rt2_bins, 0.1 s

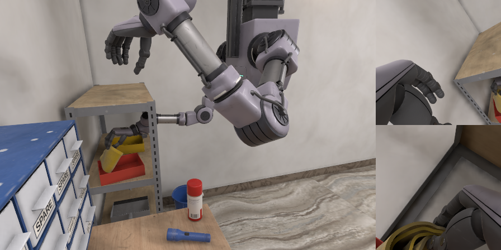R 683 -159 1057, 62 23 -75, 70 26 66, 5, tips 15 34 126, 21 55 126, 5 55 126, -11 48 122, -28 48 109. L 499 260 1475, 30 -30 -91, -64 64 -43, 41, tips 15 -19 124, 23 -75 125, 5 -75 125, -13 -74 122, -34 -75 109. Base. Camera 441 872 1492, -15 -94 -31, -99 17 -2

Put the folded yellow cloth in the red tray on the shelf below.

0 131 132 121 125 132 127 255 128 128 128 128 128 128 128 128 128 128 128 128 128 128 128 128 128 128 128 128 128 146 128 128 128 128 128 128 128 128 128 128 128 128 128 128 128 128 128 128
